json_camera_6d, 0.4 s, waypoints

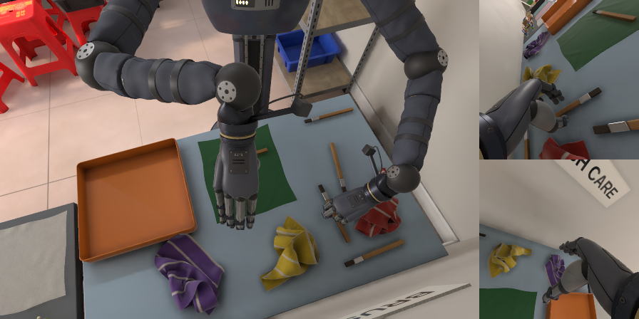R 15 70 552, 3 45 89, -3 89 -45, 96, tips 15 -12 123, 21 106 124, 4 106 125, -13 107 122, -28 104 102. L 288 150 827, 3 45 89, 95 -30 12, 32, tips 15 -23 124, 24 -70 126, 6 -70 125, -10 -40 66, -22 -39 60. Base. Camera 847, -3 -45 -89
{"right": {"position": [0.015, 0.070, 0.552], "rotation": [0.999, 0.012, -0.041, -0.029, 0.893, -0.449], "gripper": 0.096, "thumb": [0.015, -0.012, 0.123], "index": [0.021, 0.106, 0.124], "middle": [0.004, 0.106, 0.125], "ring": [-0.013, 0.107, 0.122], "little": [-0.028, 0.104, 0.102]}, "left": {"position": [0.288, 0.150, 0.827], "rotation": [-0.323, -0.842, 0.433, 0.946, -0.300, 0.122], "gripper": 0.032, "thumb": [0.015, -0.023, 0.124], "index": [0.024, -0.070, 0.126], "middle": [0.006, -0.070, 0.125], "ring": [-0.010, -0.040, 0.066], "little": [-0.022, -0.039, 0.060]}, "base": [0.000, 0.000, 0.000]}

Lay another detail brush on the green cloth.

{"right": {"position": [0.015, 0.070, 0.552], "rotation": [0.999, 0.012, -0.041, -0.029, 0.893, -0.449], "gripper": 0.096, "thumb": [0.015, -0.012, 0.123], "index": [0.021, 0.106, 0.124], "middle": [0.004, 0.106, 0.125], "ring": [-0.013, 0.107, 0.122], "little": [-0.028, 0.104, 0.102]}, "left": {"position": [0.288, 0.155, 0.837], "rotation": [-0.315, -0.844, 0.434, 0.949, -0.293, 0.118], "gripper": 0.031, "thumb": [0.015, -0.023, 0.124], "index": [0.024, -0.070, 0.126], "middle": [0.006, -0.070, 0.125], "ring": [-0.010, -0.040, 0.066], "little": [-0.021, -0.039, 0.059]}, "base": [0.000, 0.000, 0.000]}
